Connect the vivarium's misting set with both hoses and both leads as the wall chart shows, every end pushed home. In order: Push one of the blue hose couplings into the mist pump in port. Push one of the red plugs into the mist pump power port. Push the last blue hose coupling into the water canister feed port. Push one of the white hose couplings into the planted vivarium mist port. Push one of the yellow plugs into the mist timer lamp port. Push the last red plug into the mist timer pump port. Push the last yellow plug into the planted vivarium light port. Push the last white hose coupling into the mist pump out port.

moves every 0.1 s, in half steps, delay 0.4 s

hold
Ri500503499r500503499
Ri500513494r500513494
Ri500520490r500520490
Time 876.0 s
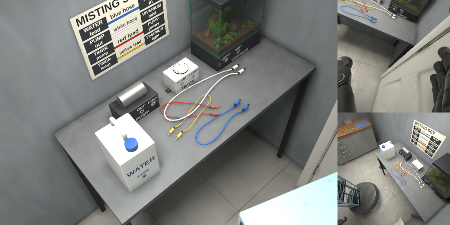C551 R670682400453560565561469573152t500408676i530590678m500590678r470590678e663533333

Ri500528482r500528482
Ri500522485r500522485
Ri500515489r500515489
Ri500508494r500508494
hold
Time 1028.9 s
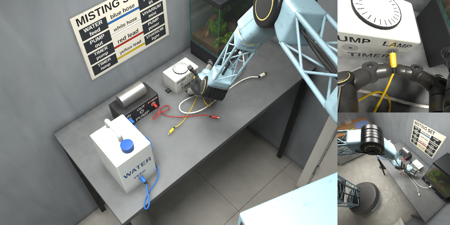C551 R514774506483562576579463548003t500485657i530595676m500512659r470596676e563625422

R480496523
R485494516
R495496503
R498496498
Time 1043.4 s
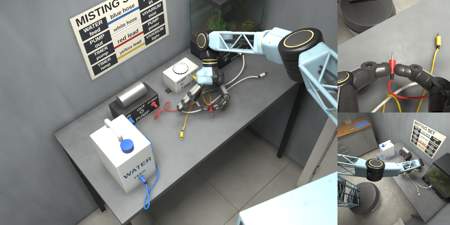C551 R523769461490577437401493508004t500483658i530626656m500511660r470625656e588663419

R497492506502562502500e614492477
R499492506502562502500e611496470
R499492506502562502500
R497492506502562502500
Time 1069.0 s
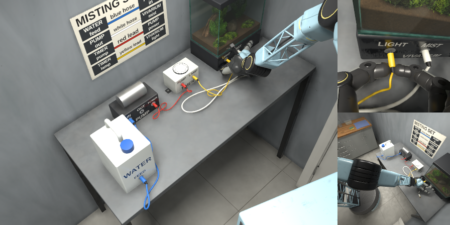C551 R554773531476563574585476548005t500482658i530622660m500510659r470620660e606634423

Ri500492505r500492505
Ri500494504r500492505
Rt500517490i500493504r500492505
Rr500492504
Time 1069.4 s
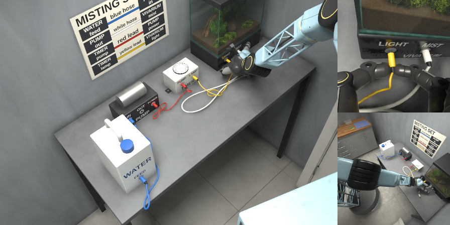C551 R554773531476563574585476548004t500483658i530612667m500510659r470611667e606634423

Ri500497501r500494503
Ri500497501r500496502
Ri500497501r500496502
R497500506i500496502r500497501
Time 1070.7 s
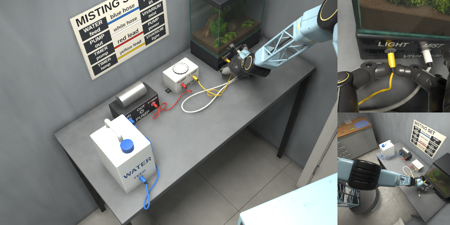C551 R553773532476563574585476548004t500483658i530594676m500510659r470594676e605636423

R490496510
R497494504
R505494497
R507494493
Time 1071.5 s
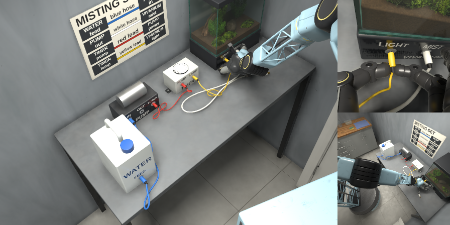C551 R552773532476563574585476548003t500483659i530594676m500509659r470595676e604635423

R504496499
hold
R502498498t500516491i500501500m500480486
R500498498t500511493i500508496m500486490r500508496
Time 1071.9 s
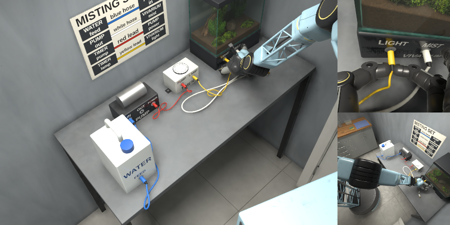C551 R552773532476563574584476548000t500484658i530594676m500507659r470595676e605635423

R500500500500500500500t500502497i500520489m500500497r500520489
Rt500495500i500522487m500510501r500519489
Rt500494500i500519487m500511501r500520487
R500498502t500494501i500513489m500511502r500515489
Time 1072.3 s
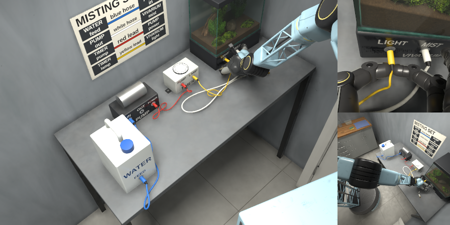C551 R552773532477562575585476547000t500485658i530596676m500507659r470596676e604635423

R497496508i500508493m500505501
R497498506t500497500m500501500
Rr500502498
hold
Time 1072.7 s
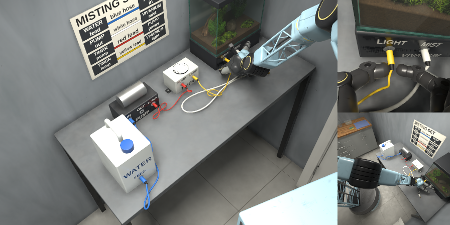C551 R553773532477562575585475547012t500481658i530618663m500516660r470618663e604635423

Rt500501500
Rt500503500m500498500r500502498
Rt500506500m500495500
Rt500501500
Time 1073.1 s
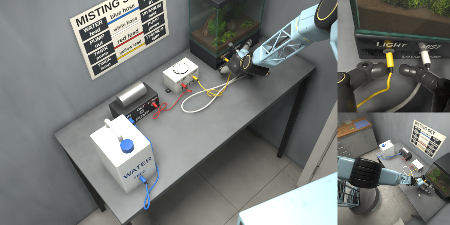C551 R552773533477562575585476547019t500477658i530624657m500519660r470623659e604635423

Rt500499500m500495500
Rm500495500
Rm500495500
Rm500495500
Rt500501500m500499500
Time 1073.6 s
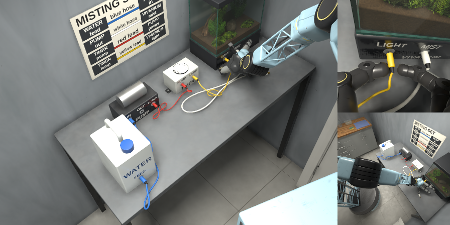C551 R552773533477562574585476547012t500480658i530624657m500515660r470622659e604635423

Rt500506498i500498502m500495496r500501499
Rt500510495i500493506m500488492r500497502
Rt500508496i500493506m500491494r500493506
Rt500507497i500492506m500491495r500492506
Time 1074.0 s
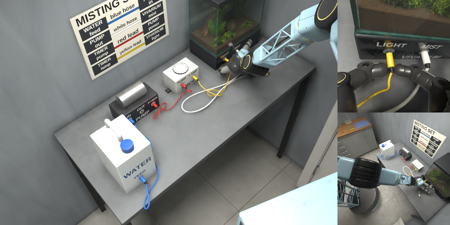C551 R552773533477562575585476547008t500478658i530624657m500509660r470622659e604635423

Rt500507497i500492506m500491495r500494505
Rt500508497i500492506m500490495r500495504
Ri500492505m500489495r500494504
Rt500509496i500492505m500489494r500496503
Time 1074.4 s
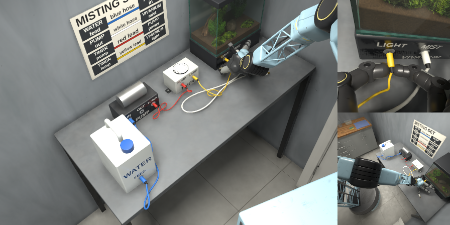C551 R552773533477563574585476547004t500481657i530619661m500508658r470617664e604635423

Ri500492505m500488494r500498501
Rt500510496i500492505m500487493
Rt500511494i500492505m500485491
Rt500513494i500494503m500483490
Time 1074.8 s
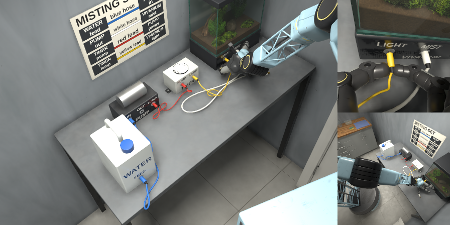C551 R552773533477563574585475547004t500481658i530610668m500508659r470610669e604635423

Rt500514493m500481488
Rt500516491m500478485
R497500506i500498501
R494502509i500497501
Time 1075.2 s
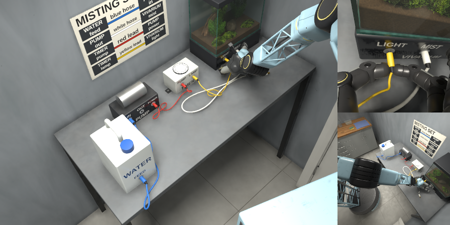C551 R552773533477562574585475547003t500482658i530601674m500508659r470603673e604635423

R492502513m500478486
R489500516
R487498518
R484498520
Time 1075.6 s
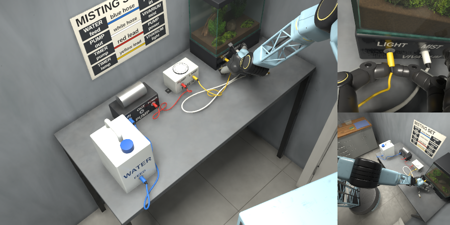C551 R552773533476563574585475547002t500482658i530597675m500508659r470603674e604635423

R486498520
R484498524
R482496523
R484496520
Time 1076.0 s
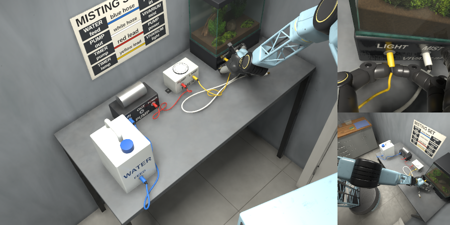C551 R551773534476563574585476547002t500483657i530594676m500508658r470603674e603637423

R492496511
R500496500500500500500
R507496493
R512496490
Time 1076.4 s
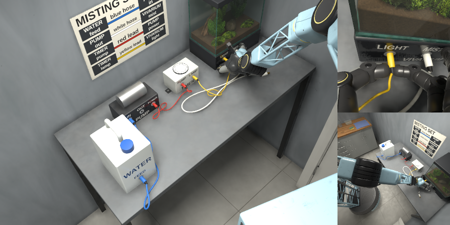C551 R550773535476562574585476547002t500483657i530594676m500508657r470603674e602637423

R510496492
R509496493
Rt500516491m500478485
hold
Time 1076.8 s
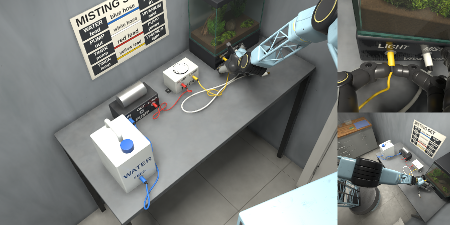C551 R550773534476562574585476548000t500483657i530594676m500507659r470603674e603636423

R507498495t500516491m500479485
R505500497t500510494i500508496m500488490r500510494
R500502500t500500498i500517491m500504497r500517488
R498500500t500492501i500523487m500517500r500514490
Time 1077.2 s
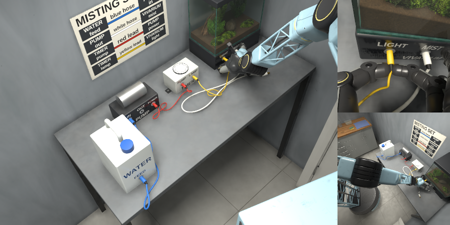C551 R551773534476563574584476548000t500483658i530594676m500506660r470603674e603636423

Rt500490501i500520487m500518500r500516487
R502494498t500489502i500514489m500517501
R503490494t500494500i500509492m500507501
R509480483500502500500t500498499m500501500
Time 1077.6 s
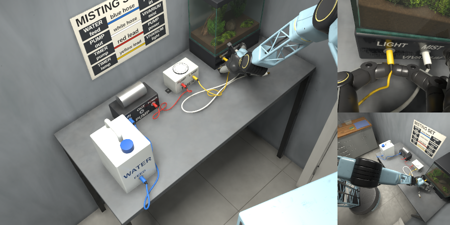C551 R551773534476563574584476548000t500483658i530601673m500507660r470609670e603636423

R515470472500508500500t500501499
R522468469498524502500i500501499m500499500
R523470472497538504500e424430507
R525476474497548504500e406440506
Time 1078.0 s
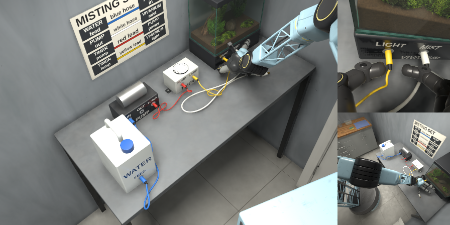C551 R552772533476562575585476547028t500473659i530622659m500525660r470624658e604635423

R522480477498552502500e410458503
R524484480498554502500
R523488482498556502500
R521490481498558502500
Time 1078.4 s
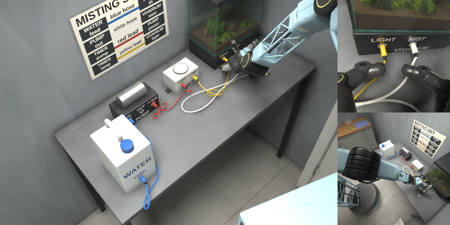C551 R556766527487563577592478534027t500474658i530625657m500524660r470625657e598623424

R520492481500558502500
R521494481500558502500
R521498481500558502500
R521498481499560504500
